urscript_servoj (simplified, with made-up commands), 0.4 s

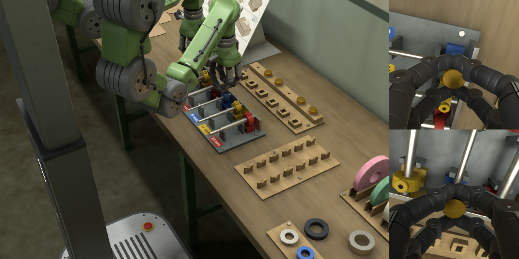R joints -26 -14 43 88 110 159 29, 404 -38 89, 0 0 -100, -31 95 0, 0, tips 19 -4 146, 18 6 147, -18 6 145, -18 -5 145. L joints -8 -43 84 63 132 131 -29, 405 154 89, 0 0 -100, 98 18 0, 0, tips 19 4 146, 18 -6 146, -18 -5 146, -18 5 146. Torso joints 793. Base. Camera -245 -1126 1001, 34 68 -65, 88 -48 -4
right: servoj([-0.4591, -0.2421, 0.7423, 1.5347, 1.9255, 2.7754, 0.5018])
right: rq_move(255)
right: set_thumb([0.019, -0.004, 0.146])
right: set_index([0.018, 0.006, 0.147])
right: set_middle([-0.018, 0.006, 0.145])
right: set_ring([-0.018, -0.005, 0.145])
left: servoj([-0.1336, -0.7495, 1.4607, 1.1008, 2.3087, 2.2870, -0.5132])
left: rq_move(255)
left: set_thumb([0.019, 0.004, 0.146])
left: set_index([0.018, -0.006, 0.146])
left: set_middle([-0.018, -0.005, 0.146])
left: set_ring([-0.018, 0.005, 0.146])
set_torso([0.793])
set_base([0.000, 0.000, 0.0000])

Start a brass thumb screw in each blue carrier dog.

right: servoj([-0.4588, -0.2083, 0.6969, 1.5728, 1.8224, 2.8844, 1.3418])
right: set_thumb([0.019, 0.014, 0.136])
right: set_index([0.018, -0.022, 0.131])
right: set_middle([-0.018, -0.018, 0.132])
right: set_ring([-0.018, 0.019, 0.132])
left: servoj([-0.1296, -0.7647, 1.5082, 1.0645, 2.3163, 2.2837, -1.4491])
left: set_thumb([0.019, -0.014, 0.136])
left: set_index([0.018, 0.020, 0.131])
left: set_middle([-0.018, 0.021, 0.131])
left: set_ring([-0.018, -0.021, 0.131])
set_torso([0.787])
